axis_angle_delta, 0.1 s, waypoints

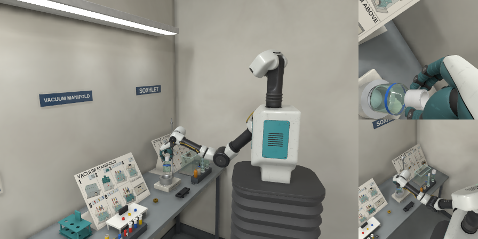R 607 -371 207, -2 -25 -97, 100 -2 -2, 22, tips 16 26 124, 24 64 125, 6 62 125, -10 43 56, -22 42 51. Base. Camera 90 1046 766, 28 -94 -19, -96 -29 -1

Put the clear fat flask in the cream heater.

position: 2.0 -0.2 -1.6; rotation: -0.99 0.00 0.10 13.4; gripper: 0.8; thumb: 0.2 2.1 -0.6; index: -0.1 -1.1 -0.3; middle: 0.0 -1.0 -0.4; ring: 0.0 0.0 -0.1; little: 0.1 -0.1 0.1
base: 0.0 0.0 0.0
